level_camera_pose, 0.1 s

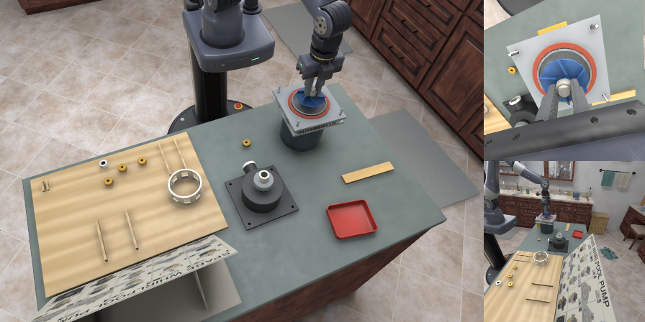R 223 721 721, 0 100 0, 94 1 33, 22. Base. Camera 1782, 3 83 55, 100 -3 0
R556680430500600500594501533022 B500500500

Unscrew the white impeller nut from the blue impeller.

R556679430499600500592501538000
